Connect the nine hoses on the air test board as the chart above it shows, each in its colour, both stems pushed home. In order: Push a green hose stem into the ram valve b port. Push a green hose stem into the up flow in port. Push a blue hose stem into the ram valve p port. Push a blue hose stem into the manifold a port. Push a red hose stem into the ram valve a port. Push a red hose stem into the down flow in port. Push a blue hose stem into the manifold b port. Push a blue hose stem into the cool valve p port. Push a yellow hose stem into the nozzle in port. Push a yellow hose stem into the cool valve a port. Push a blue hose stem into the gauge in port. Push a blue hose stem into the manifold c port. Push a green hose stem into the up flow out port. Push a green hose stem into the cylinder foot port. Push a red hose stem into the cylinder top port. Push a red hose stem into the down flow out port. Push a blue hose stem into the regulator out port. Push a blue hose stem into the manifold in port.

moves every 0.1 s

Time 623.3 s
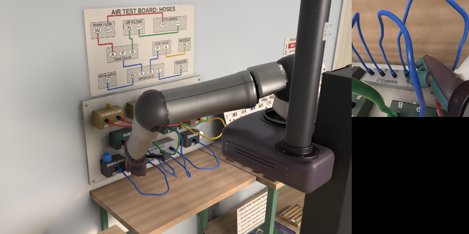C520 R470659569501509600490599491000t514541624i515567626m507543574r490540565l478539559e490569457

R499500494t501491500i500498500
R502500494i500495500
R506501494i500495500
R510502493
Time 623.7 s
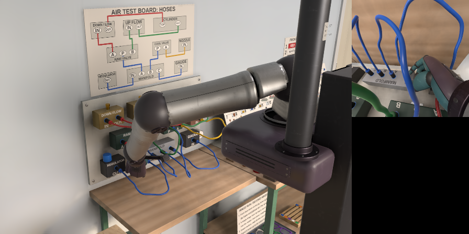C520 R470660567501509600490599491006t514533624i515564626m507543574r490540565l478539559e490569455

R512503493r500500501
R513503493t501499500
R513502494
R512502496
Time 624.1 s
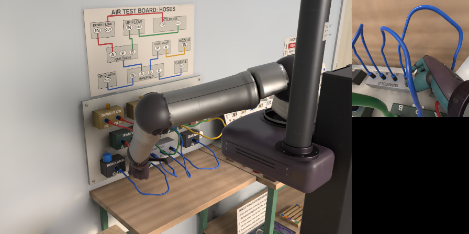C520 R473660565501509600490599491007t515531624i515563626m507543574r490540566l478539559e491569453

R512501497
R510500499
R508499499
hold
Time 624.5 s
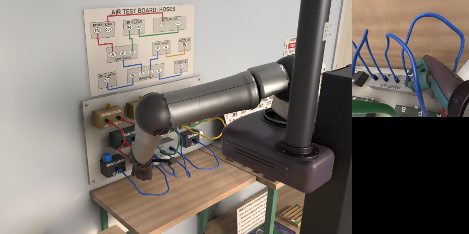C520 R476661564501510600490599491007t515531624i515563626m507543574r490540566l478539559e491569452

hold
hold
hold
Rt500505500i501495500
hold
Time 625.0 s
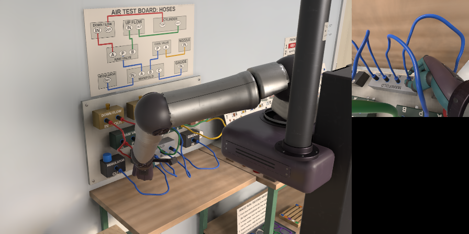C520 R476661564501510600490599491004t515533624i516561626m507543574r490540566l478539559e491569452

Ri501494500
Ri500497500
Rt501512496i502487495m500500499r500500499l500500499
Rt500502500i500498500m500500501r500500499l501500500
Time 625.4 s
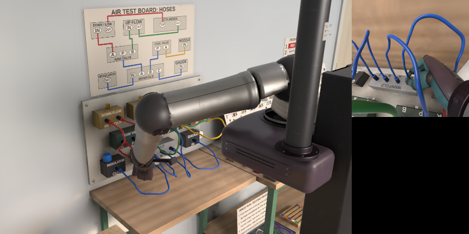C520 R476661564501510600490599491000t516538624i517556625m507543574r490540566l478539559e491569452

Rt501513495i502485494m500500499r500500498l501500499
Rt503525488i505473486m500500497r500500497l501501498
Rt504534482i507466480
Rt504531485i507469483m500500497r500500497l500500497
Rt503529486i506470484m500500497r500500497l500500498
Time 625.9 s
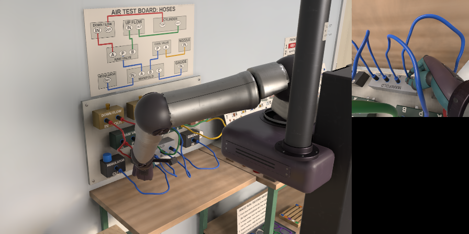C520 R476661564501510600490599491000t515539624i516555625m507543570r490540562l479540556e491569452

Rt503527487i505472485m500500497l500500498
Rt503524490i505475488m500500497r500500497l500501498
Rt502520492i504478490m500500497l500501498
Rt501518493i503481492m500500497r500501497l500501498
Rt501516494i503483493m500500497l500501498
Rt501514495i503484494m500500497r500501498l500501498
R501500501t501512496i502486495m500501498r500501498
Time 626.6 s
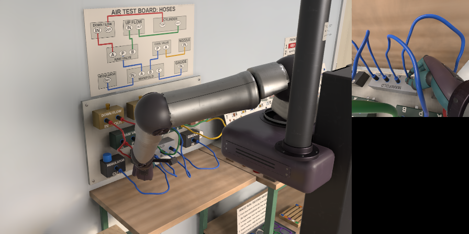C520 R476661564501510600490599491000t516538624i516555625m507544564r490541557l478542552e491569452

hold
R500500502i502487495m500501499r499501499
R499499503t501511497i502488496r499502499
R498499505t501510497i502489496
R497498505t500508498i501491497
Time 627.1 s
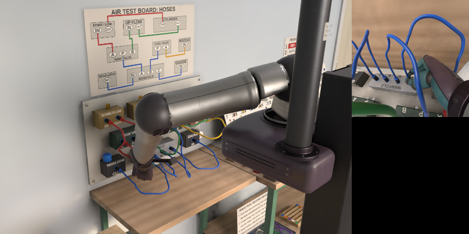C520 R476661564501510600490599491000t515537624i516555626m507545563r490543556l478542551e491569452

R496498506t500507498i501492498
R495497507t500506498i501494498m500500502r500499501l501500501
R494497508t500505499m500499503r500499502l501499502
R493497509t500504499i501496499m500499504r500499503
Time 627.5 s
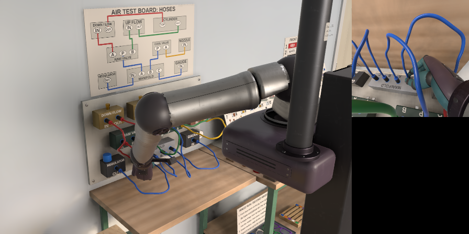C520 R476661564502510600490599490000t516537624i516555626m507545564r490542557l479541552e491569453

R493497509m500499503r500499503l500499503
Rt500506498i501492497l500499501
Ri500493498
Rt499504499i500495498
Rt499507498i500492497l501500500
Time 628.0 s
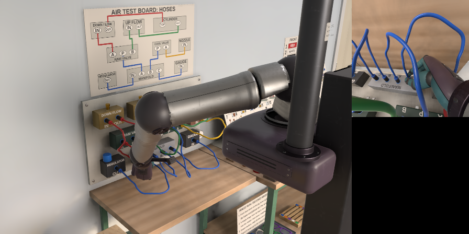C520 R476661565502510599490599490000t517537624i517555626m507544567r490541560l478540554e491569454

Rt499510497i501489496m500501499r500501499l501501499
Rt500511497i502487496m500501498r500501498
Rt501516495i503483494m500500497l500501498
Rm500500497r500501498
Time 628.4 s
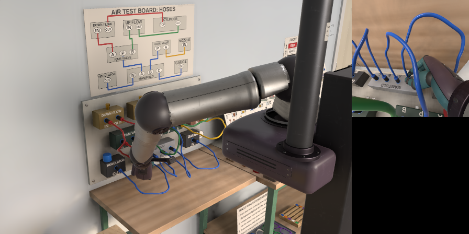C520 R476661565502510599490599490000t517538624i518555626m507544565r490542558l479541553e491569454

Rt499512496i501487495r500501498l500501498
R495498508t498509497i499489496
R494498508t498507498i499492497
R493499508t498505499i500493498m500500501r500500501l500499501
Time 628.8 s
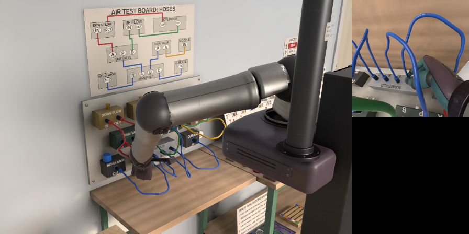C520 R476661565502510599490599490000t517538624i516555626m507544563r490543556l478542551e491569454

R492498509t499504499i501494498m500500502r500499502l501499502
R492498510t498503499i500495498m500500504r500499503l501499503
R495499507m500499504r500499503l501499503
R495498505t498502500i500496499m500499504r500499503l500499503
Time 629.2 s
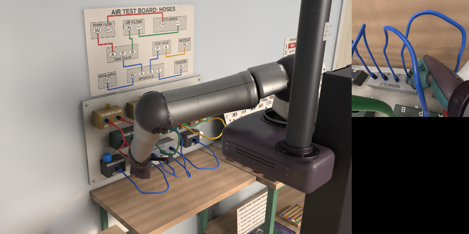C520 R474661566502510600490599490000t517538624i516556626m507544568r490542560l479540554e490569455

Rt499503500i501494499r500499503
Rt499506498i501491497r500500501
Rt499505499i501492498m500501499r500500499l500500499
Rt499504499i501493498
Ri501494498l501500500
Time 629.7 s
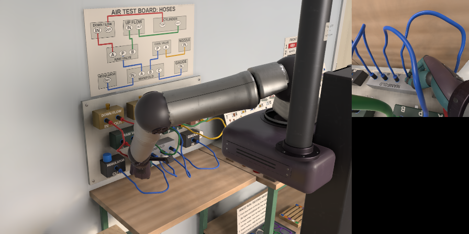C520 R474661566502510600490599491000t517538625i516555626m507544569r490541561l478540555e490569455

Rt499503499m500500501r500500501
Ri500495499l501500501
Rm500499502r500500502l500500501
Rl500500502
Rt498503499m499500502r500500502
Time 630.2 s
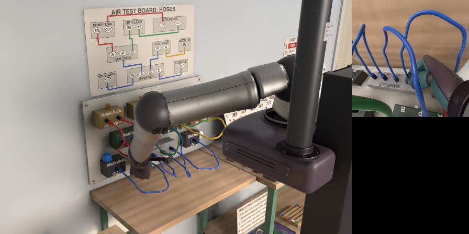C520 R474661566502510600490599490000t517537625i516554626m507543570r490541562l479540557e491569455

hold
hold
R497498504t498503499i500497499m500500501r500499501
R498498504t498500500i500502500m500500502l500499501
R499498503t498495500i499507500m500500503r500500502l500500502
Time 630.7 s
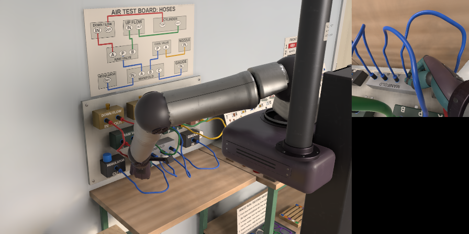C520 R474661566502510600490599490000t517537625i516555626m506544572r490540564l479539558e491569455

R500499501t498493500i499509499r500500502
R501499500t499493500i499509499l500500501
R502500497i499508499
R505500495t500499500i499504500
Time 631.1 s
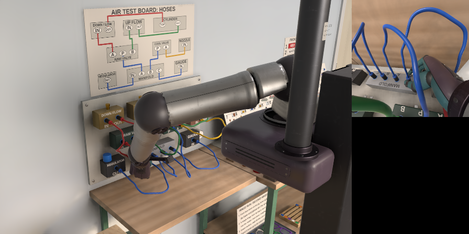C520 R474661566501509600490599491010t515530625i515564625m506544574r490540566l478539559e491569455

R507500492i500501500
R509499488i500499501
R511499484
R512499481i500499500
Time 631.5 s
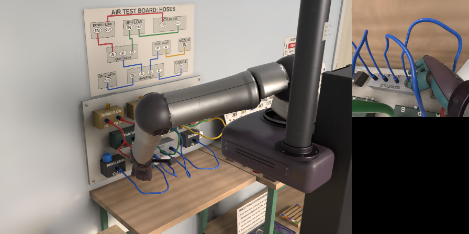C520 R476661563501510600490599491009t515530625i515565626m506544574r490540566l478539559e491569452

R513498479
R510494476
R505489473
R500483469
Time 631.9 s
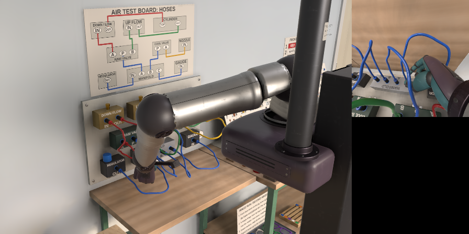C520 R478659555501510600490599491009t515530625i516564625m506544574r490540566l478539559e493568445

R498480465
R499481458
R502485452
R508490448
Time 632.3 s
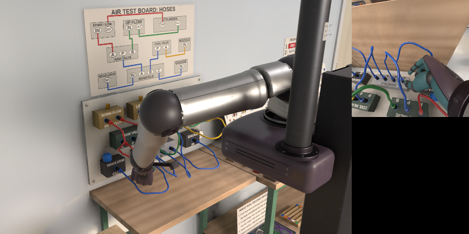C520 R478654542501510600490599490009t515530625i516564625m506544574r490540566l478539559e496562434

R515493446
R523496446
R530497447500501500500e534497450
R536499448
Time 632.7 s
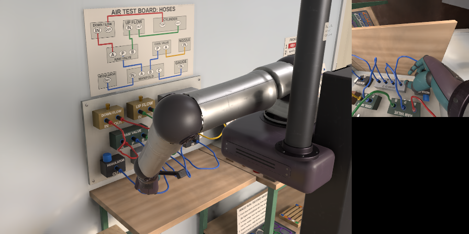C520 R485653526501510600490599490009t515530625i516564625m506544574r490540566l478539559e504560419

R540499450
R542499451
R541499453
R536499459
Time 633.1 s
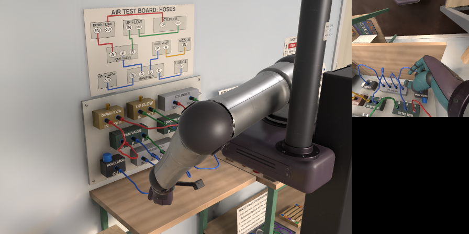C520 R497653511501510600490599490009t515530625i516564625m506544574r490540566l478539559e517559405

R529500468
R519500480
hold
hold
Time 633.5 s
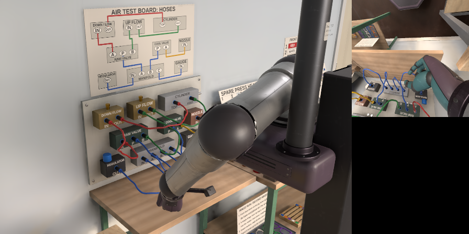C520 R503653504501510600490599491009t515530625i516564625m506544574r490540566l478539559e525558399

R502500499
hold
hold
hold
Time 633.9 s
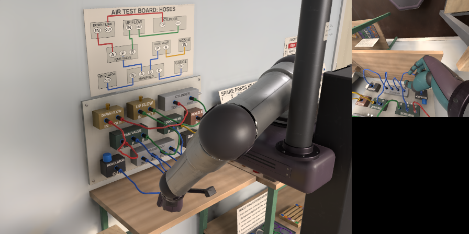C520 R503653504502510600490599491009t515530625i516564625m506544574r490540566l478539559e526558398

hold
hold
hold
hold
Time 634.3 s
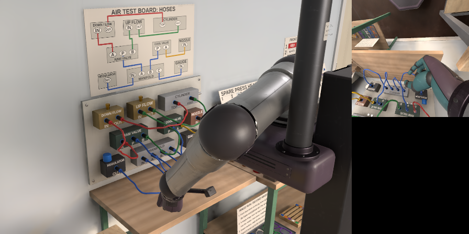C520 R503653504502510600490599491009t515530625i516564625m506544574r490540566l478539559e526558398

hold
